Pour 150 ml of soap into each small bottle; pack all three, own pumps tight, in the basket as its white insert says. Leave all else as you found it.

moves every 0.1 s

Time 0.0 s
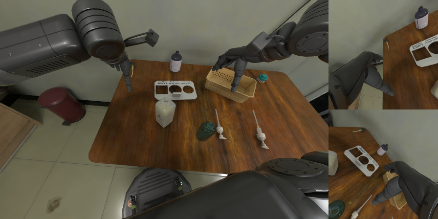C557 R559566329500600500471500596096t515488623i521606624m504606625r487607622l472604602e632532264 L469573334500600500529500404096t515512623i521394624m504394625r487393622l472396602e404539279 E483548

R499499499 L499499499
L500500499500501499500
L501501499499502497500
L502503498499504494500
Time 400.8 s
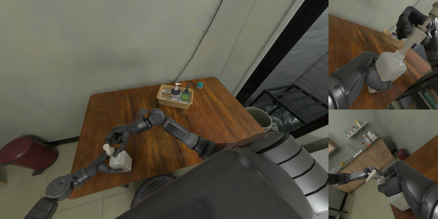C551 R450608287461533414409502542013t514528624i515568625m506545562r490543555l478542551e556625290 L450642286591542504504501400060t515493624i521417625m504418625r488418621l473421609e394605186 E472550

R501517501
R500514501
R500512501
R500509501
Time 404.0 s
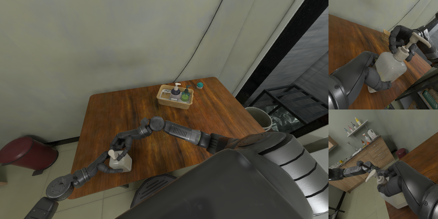C551 R450619286461534414409499541014t515528624i515567625m506545562r490543555l478542551e564620298 L449642286591542504504501400060t514493624i521417625m504418625r488418621l472421609e394606186 E472550

Re514471541 L500499501
Re510470539
Re506469536
R501500501e503469534
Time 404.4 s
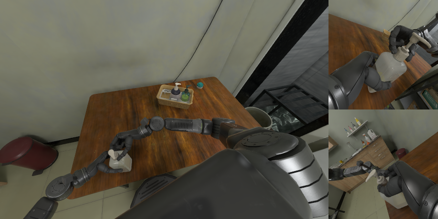C551 R450619286461534414409500541013t515528624i515567625m506545562r490543555l478542551e568609313 L449642286591542504504500400060t514493624i521417625m504417625r488418621l472421609e394605186 E472550

Re500468531
Re498470528
Re496471524
Re494473521
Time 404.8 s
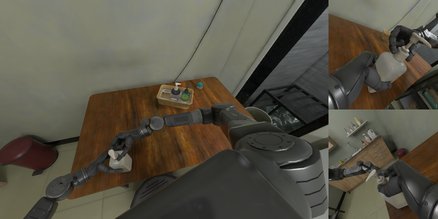C551 R450619286461534414409500541013t515528624i515567625m506545562r490543555l478542551e568597324 L449642286591542504504500400060t514493624i521417625m504418625r488418621l472421609e394605186 E472550

Re494476518 Lt502469495i499516498m501509498r501505500
Re493479515
Re494483512
Re496490507
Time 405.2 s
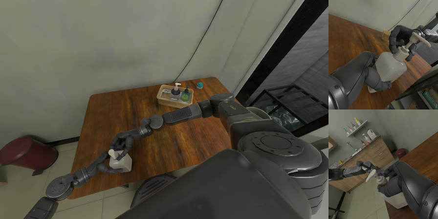C551 R450620286461534414409500541013t515528624i515567625m506545562r490543555l478542551e566588330 L449642286591542504504500400060t515493624i521417625m504418625r488418622l472421609e394605186 E472550

hold
hold
hold
R500501500499500500500t500511497i502489497
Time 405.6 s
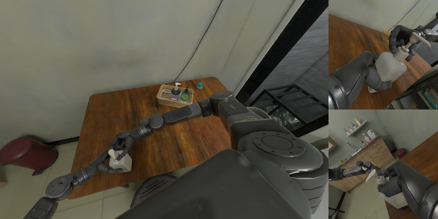C551 R450619286461534414409500541013t515528624i515567625m506545562r490543555l478542551e565587331 L450642286591542504504500400060t515493624i521417625m505418625r488418622l472421609e394605186 E472550

R500501499t500501500i500499500
R501500499499500500500t500499500i500501500
R501500499t500499500i500502500
Rt500498500i500502500
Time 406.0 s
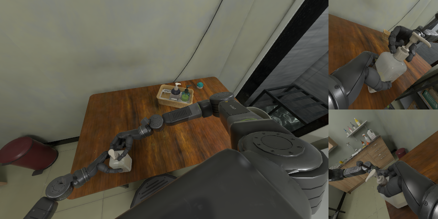C551 R450620286461533414409500542017t515526624i515570625m506545562r490543555l478542551e566587331 L450642286591542504504500400060t515493624i521417625m505418625r488418622l472421609e394605186 E472550

R500499500t500498500i500502500
R502497503t500491500i500508500m500499504r500499502l500499501
R504495508t500486500i500513500m500499506r500498506l501498505
R507491514i500510500m500500506r500498504l500499504
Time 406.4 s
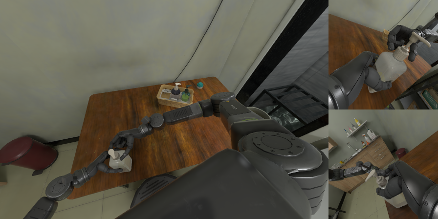C551 R451619288461533414409500541032t515515624i515580625m506544567r490542559l478540553e567587331 L450642286591542504504500400060t515493624i521417625m505418625r488418622l472421609e394605186 E472550

R508487520501499500500t500492500m500500506r500497504l501499506e509490502
R507482522503497501500m500500505r500498504e506484506
R504477520505494501500m500499505l501499504e501480509
R500472515509491501500t500494500i500506500l500500502e494477512
